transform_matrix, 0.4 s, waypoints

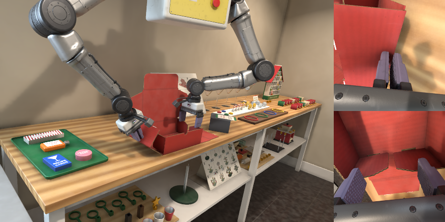R 4 -93 948, 1 0 -100, 96 29 1, 89. L -81 209 932, 14 -48 -87, -25 83 -50, 7. Base. Camera -892 542 1281, 84 -47 -26, -46 -88 11
right matrix: -0.286 0.958 0.010 0.004 0.958 0.286 0.003 -0.093 0.000 0.011 -1.000 0.948; gripper: 0.089
left matrix: -0.959 -0.248 0.140 -0.081 -0.284 0.830 -0.481 0.209 0.003 -0.500 -0.866 0.932; gripper: 0.007
base: 0.000 0.000 0.000

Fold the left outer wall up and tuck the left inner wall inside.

right matrix: -0.286 0.958 0.000 0.007 0.958 0.286 -0.003 -0.094 -0.003 -0.001 -1.000 0.936; gripper: 0.090
left matrix: -0.956 -0.254 0.143 -0.078 -0.292 0.827 -0.480 0.204 0.004 -0.501 -0.865 0.936; gripper: 0.052
